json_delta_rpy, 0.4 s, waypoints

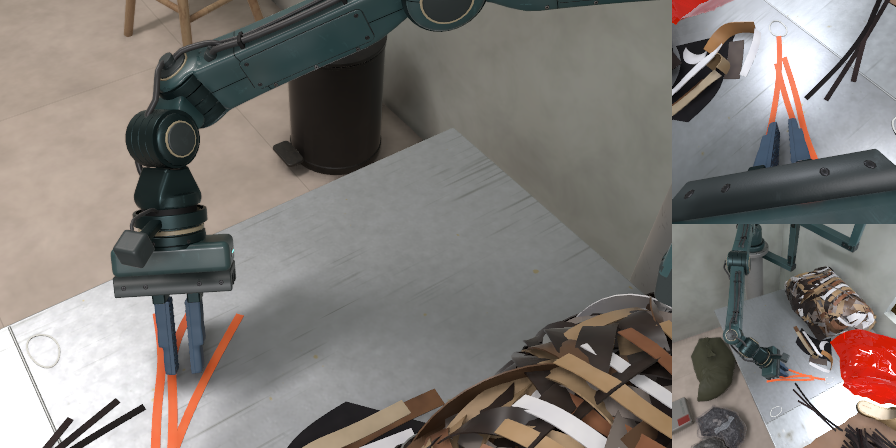R 397 516 18, -36 47 -81, 82 58 -2, 14. Camera 38 809 686, 36 -58 -73, -85 -53 0

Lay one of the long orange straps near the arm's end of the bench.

{"arm": {"position": {"x": -8.9, "y": -6.1, "z": -0.6}}}
